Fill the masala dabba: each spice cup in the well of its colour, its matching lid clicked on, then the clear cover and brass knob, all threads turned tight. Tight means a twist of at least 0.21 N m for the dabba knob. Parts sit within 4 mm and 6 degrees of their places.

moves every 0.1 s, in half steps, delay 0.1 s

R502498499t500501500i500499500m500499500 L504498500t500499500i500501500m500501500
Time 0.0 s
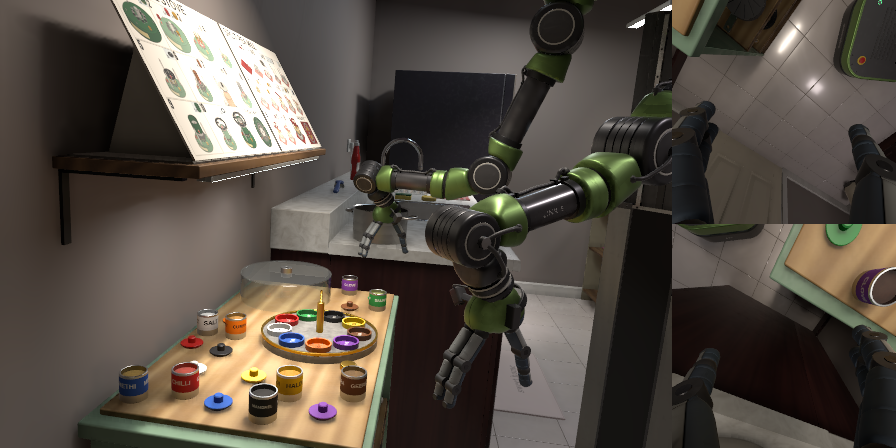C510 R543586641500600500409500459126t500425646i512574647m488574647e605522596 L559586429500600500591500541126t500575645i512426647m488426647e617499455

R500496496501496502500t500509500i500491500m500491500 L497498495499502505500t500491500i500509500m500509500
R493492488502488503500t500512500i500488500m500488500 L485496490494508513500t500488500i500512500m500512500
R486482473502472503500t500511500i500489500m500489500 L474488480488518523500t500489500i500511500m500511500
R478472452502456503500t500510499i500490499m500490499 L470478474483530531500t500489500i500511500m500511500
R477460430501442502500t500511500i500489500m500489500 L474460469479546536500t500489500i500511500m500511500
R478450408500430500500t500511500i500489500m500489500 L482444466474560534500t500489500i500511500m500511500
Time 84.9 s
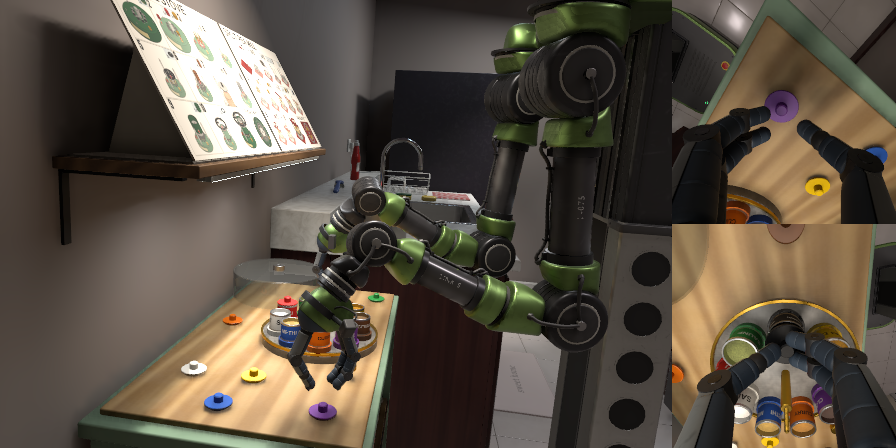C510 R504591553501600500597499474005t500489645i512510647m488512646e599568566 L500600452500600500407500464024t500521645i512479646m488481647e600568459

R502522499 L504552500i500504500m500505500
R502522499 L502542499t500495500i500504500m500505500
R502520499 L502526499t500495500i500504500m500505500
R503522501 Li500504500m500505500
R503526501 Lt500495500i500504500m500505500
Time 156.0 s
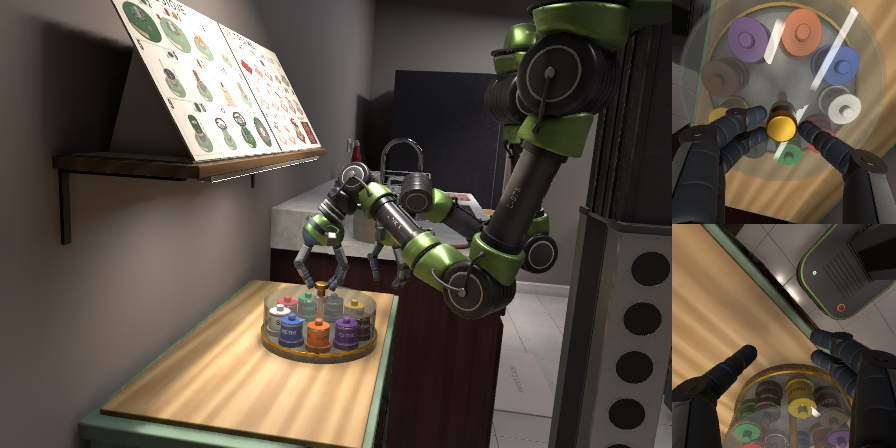C510 R538588568501600500567499426053t500464646i512534646m488534647e627566572 L497581531500600500401500486029t500522644i512475646m488478646e569564479

Lt500499501i500504500m500504500
L502500499500502500500t500498501i500505500
Lm500499500
L502500499500502500500t500501501i500505500m500499500
L501498497500504500500i500505500
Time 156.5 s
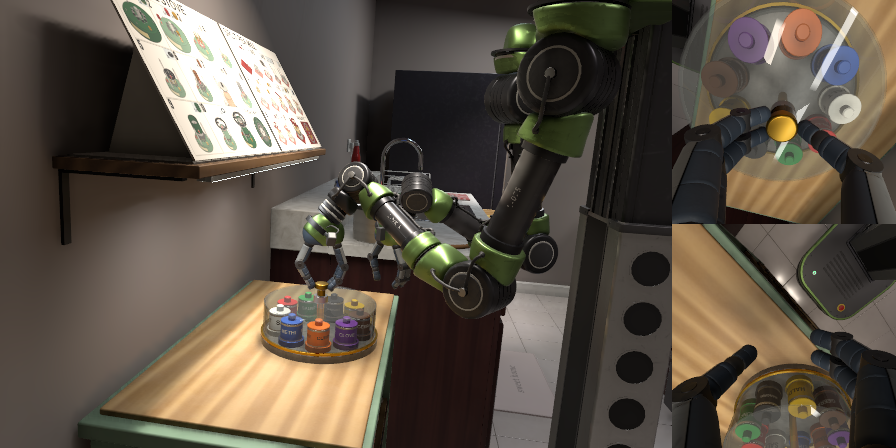C510 R538588568501600500567499426053t500464646i512534646m488534647e627566572 L497581531500600500401500486026t500522645i512479647m488478647e569564479

Lt500493498i500505499m500506499
L501498497500504500500t500482493i500512495m500514495
L502500499500506500500t500479491i500516494m500517494
L502498499500522500500t500478490i500518493m500519493
L502498499500540500500
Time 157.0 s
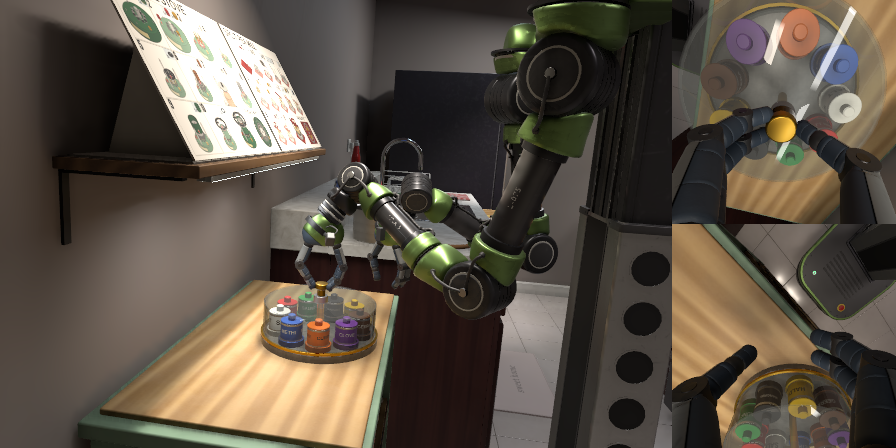C510 R538588568501600500567499426053t500464646i512534646m488534647e627566572 L497582531500600500400500491021t500519644i512481646m488480646e569564478

L502498499501554502500t500477489i500520492m500520492
L502498499501560502500t500474487i500522491m500523491
L503498501501560502500t500471485i500524490m500525490
L503498501500556500500t500470484i500523490m500527489
L503500501500544500500m500526489
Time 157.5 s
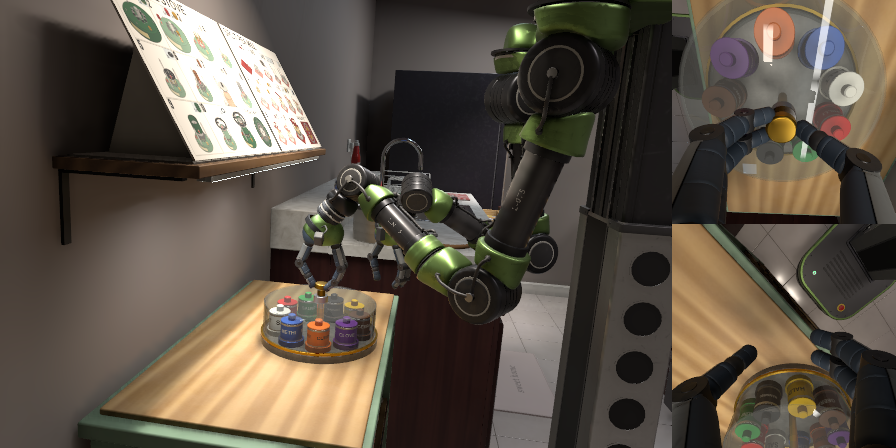C510 R538588568501600500567499426053t500464646i512534646m488534647e627566572 L497581531500600500404500527020t500518644i512482646m488481646e571565475

L502500499500530500500i500524489
L502500496500520500500
L501498497500494500500i500526488
L501498497500490500500
hold
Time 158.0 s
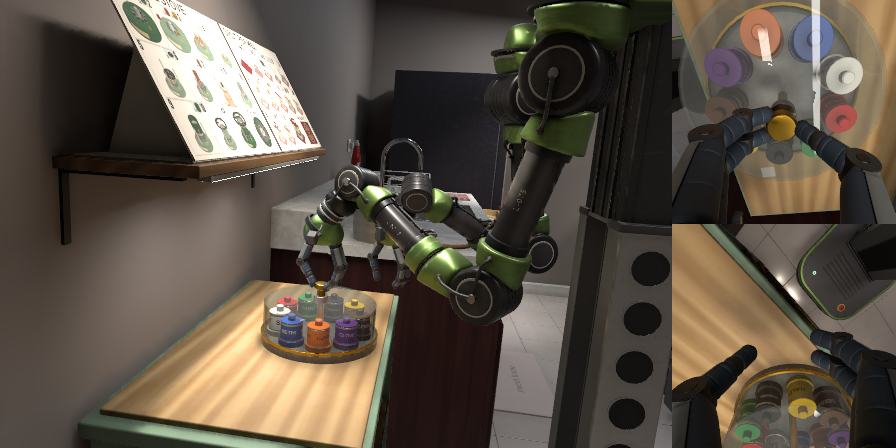C510 R538588568501600500567499426053t500464646i512534646m488534647e627566572 L497581532500600500406500535020t500518644i512481646m488481646e570565475

hold
hold
L502498499500508500500
L502498499500516500500
L502498499500522500500
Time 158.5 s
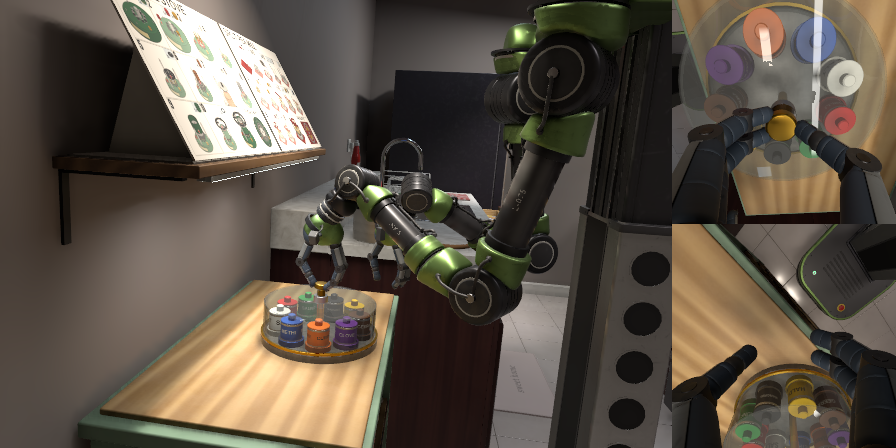C510 R538588568501600500567499426053t500464646i512534646m488534647e627566572 L497581532500600499407500536020t500518644i512481646m488481646e570565475

L502498496501524502500
hold
hold
hold
L500498496500504500500
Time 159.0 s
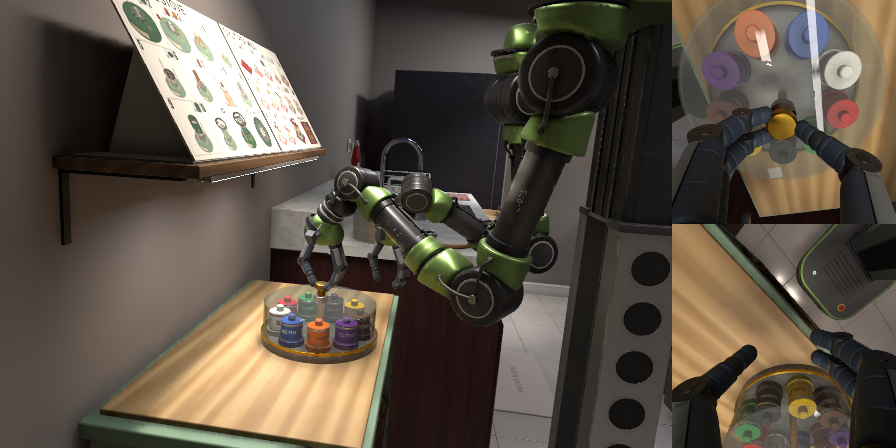C510 R538588568501600500567499426053t500464646i512534646m488534647e627566572 L497581532500600500410500544020t500518644i512481646m488482646e571565474

hold
hold
L501498497500500500500
hold
hold
hold
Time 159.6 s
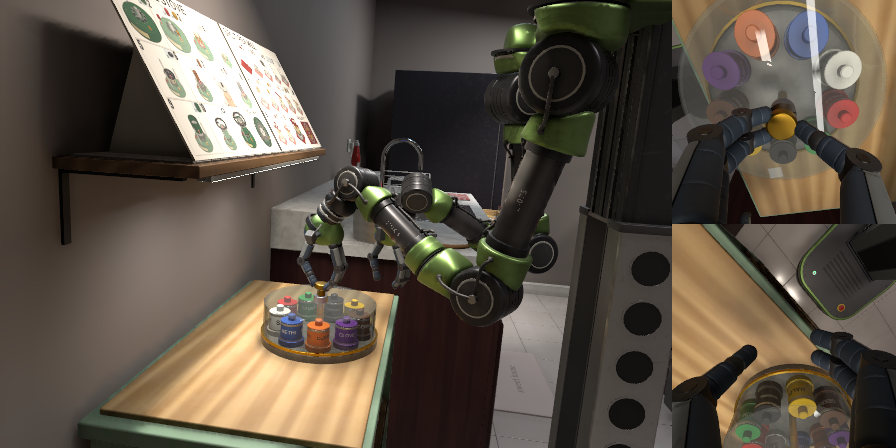C510 R538588568501600500567499426053t500464646i512534646m488534647e627566572 L497581532500600500410500544020t500518644i512480646m488482646e571565474

L502498499500500500500
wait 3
Lt500472486m500523490
L502498496t500486495i500513496m500511496
L501500495500504500500t500501500i500500501m500500501
Lt500502500i500499500m500498500
L501498495500506500500t500502500i500497500m500497500
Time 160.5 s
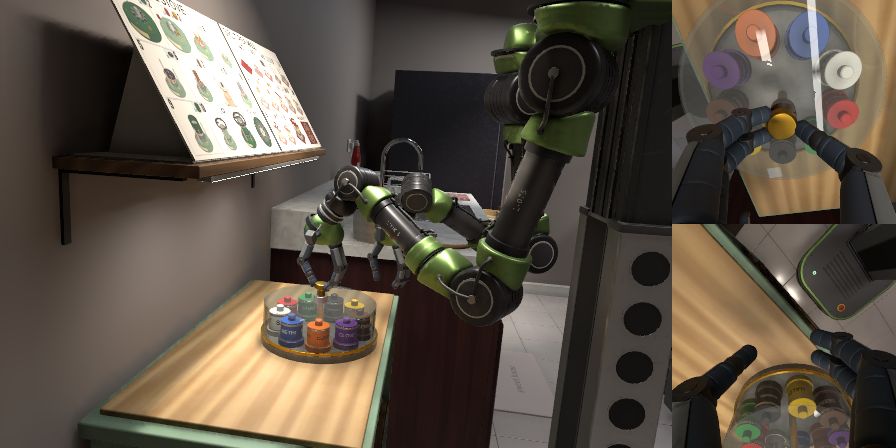C510 R538588568501600500567499426053t500464646i512534646m488534647e627566572 L497581532500600500410500544023t500520644i512479647m488481647e571565474

L500484496t500503499i500496499m500497499
L500468493500500500500t500509500i500491499m500491499
L504460479502494499500t500519501i500485500m500483500
L509462457500488500500t500515501
L514470426500480500500
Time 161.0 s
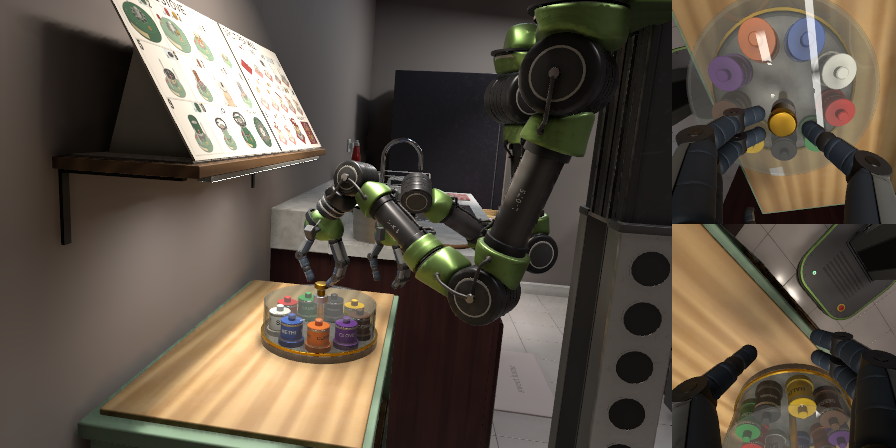C510 R538588568501600500567499426053t500464646i512534646m488534647e627566572 L497577530500600500410500544048t500534645i512468646m488469646e570565474

L517480399500472500500i500496500
L519488379500466500500
L520494369500464500500
L519496365499462498500
L521498364499462498500
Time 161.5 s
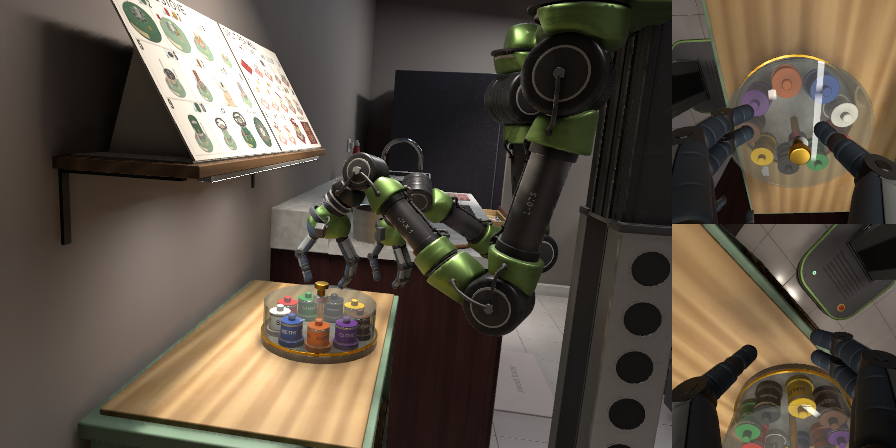C510 R538588568501600500567499426053t500464646i512534646m488534647e627566572 L500574512500600501404500528060t500539645i512462647m488462646e576567467

L521500364499462498500
L520500369498464501500
L518500387498468501500
L516500409498474501500
L510500443
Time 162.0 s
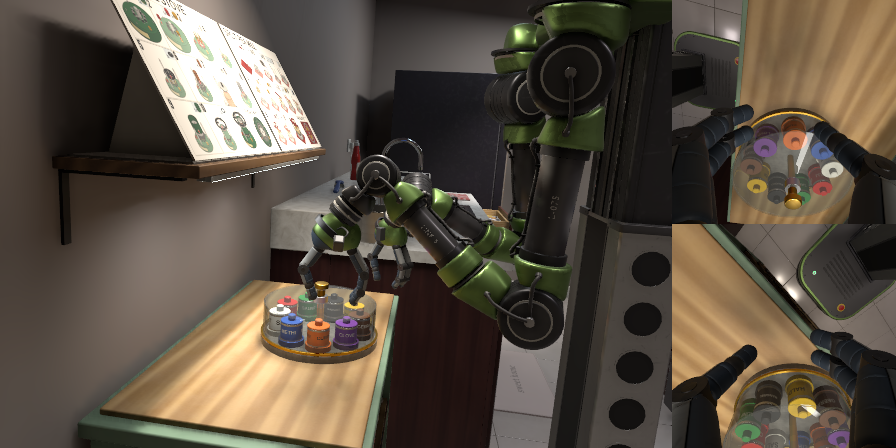C510 R538588568501600500567499426053t500464646i512534646m488534647e627566572 L504574484500600501400500501060t500539645i512462647m488462646e588568459

hold
L503498489
hold
hold
hold
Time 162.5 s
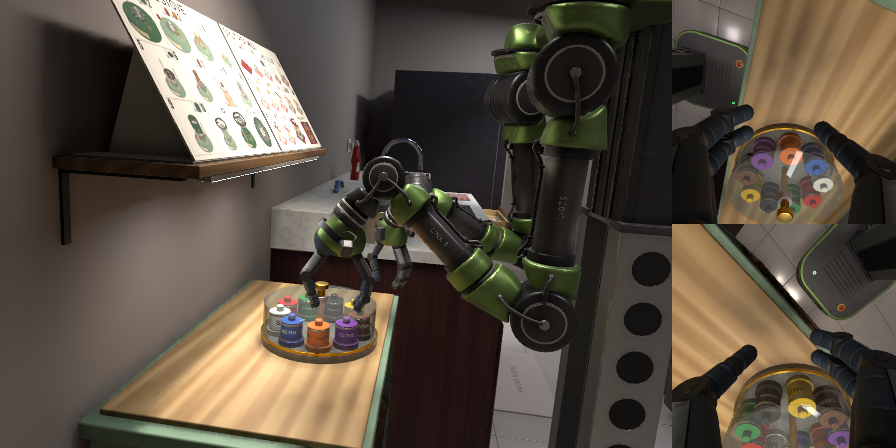C510 R538588568501600500567499426053t500464646i512534646m488534647e627566572 L505574479500600500400500496060t500539645i512462647m488462646e589568459

hold
hold
hold
hold
hold
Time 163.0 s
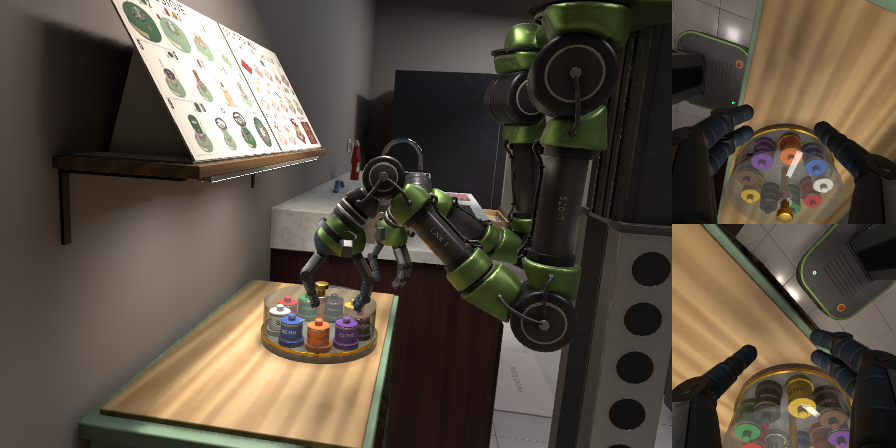C510 R538588568501600500567499426053t500464646i512534646m488534647e627566572 L505574479500600500400500496060t500539645i512462647m488462646e589568459

hold
hold
hold
hold
hold
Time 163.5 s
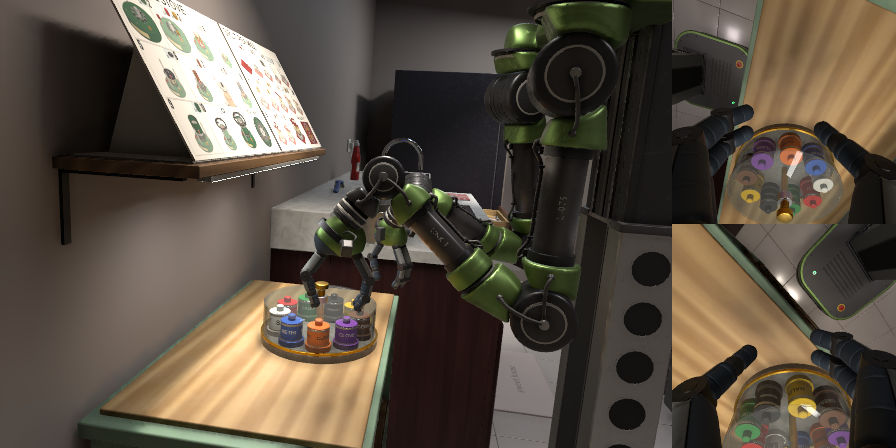C510 R538588568501600500567499426053t500464646i512534646m488534647e627566572 L505574479500600500400500496060t500539645i512462647m488462646e589568459

done
